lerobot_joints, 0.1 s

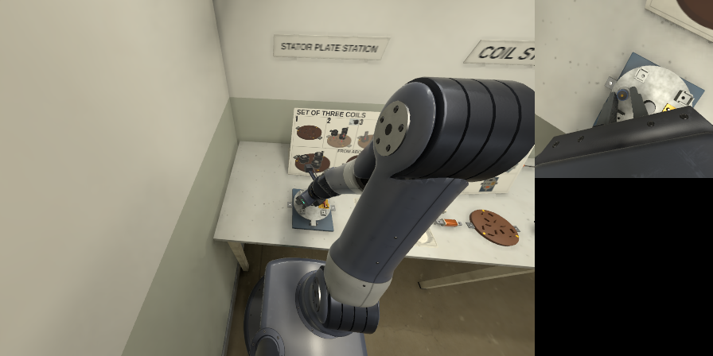R joints 0 24 123 43 23 -84, 393 60 906, 25 27 -93, 71 -70 -1, 25. Torso joints 513. Base. Head 6 53. Camera 15 161 1531, 60 6 -79, 10 -100 0
{"j1.pos": 0.1, "j2.pos": 24.0, "j3.pos": 123.4, "j4.pos": 43.0, "j5.pos": 23.2, "j6.pos": -84.1, "grip.pos": 22, "t1.pos": 512.9, "forward.pos": 0.0, "left.pos": 0.0, "turn_left.pos": 0.0, "pan.pos": 5.6, "tilt.pos": 52.6}

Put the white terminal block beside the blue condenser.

{"j1.pos": 0.2, "j2.pos": 23.1, "j3.pos": 123.3, "j4.pos": 41.4, "j5.pos": 24.0, "j6.pos": -82.4, "grip.pos": 22, "t1.pos": 512.9, "forward.pos": 0.0, "left.pos": 0.1, "turn_left.pos": 0.0, "pan.pos": 5.5, "tilt.pos": 52.6}
